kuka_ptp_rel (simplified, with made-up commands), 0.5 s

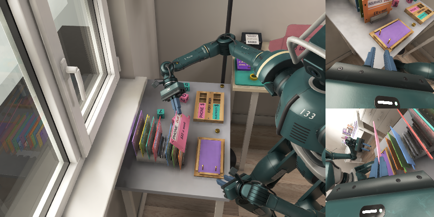R joints 54 78 -66 85 -34 77 -46, 423 -336 187, 5 87 -49, 63 -40 -66, 2. L joints -3 13 -26 122 -132 71 -42, 341 -23 70, 21 -80 -57, -97 -26 0, 25. Torso joints 352. Base. Camera 730 650 1161, -17 -72 -68, -96 28 -5

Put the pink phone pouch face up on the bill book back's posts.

R: PTP_REL {A1 -9.08, A2 -0.84, A3 -8.93, A4 2.60, A5 10.55, A6 0.39, A7 9.70}
R: GRIP(0.0)
